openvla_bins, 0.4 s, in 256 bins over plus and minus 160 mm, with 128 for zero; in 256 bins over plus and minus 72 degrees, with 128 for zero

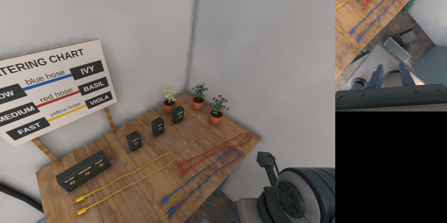R 188 253 351, 2 66 75, 100 -1 -1, 36. Base. Head 46 43. Camera 1549, 0 -73 -68

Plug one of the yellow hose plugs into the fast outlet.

38 123 145 133 92 97 83 128 128 128 128 128
